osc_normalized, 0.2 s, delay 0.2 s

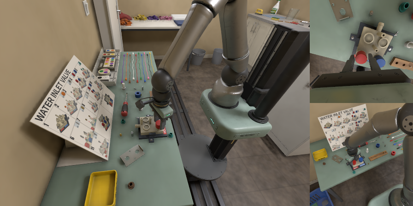R 428 151 887, 0 0 -100, 37 -93 0, 41. Base. Camera 515 555 1379, -11 -73 -67, -99 13 3

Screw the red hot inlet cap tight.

[0.001, 0.001, 0.002, 0.000, -0.001, 0.664, 0.25, 0.000, 0.000, 0.000]
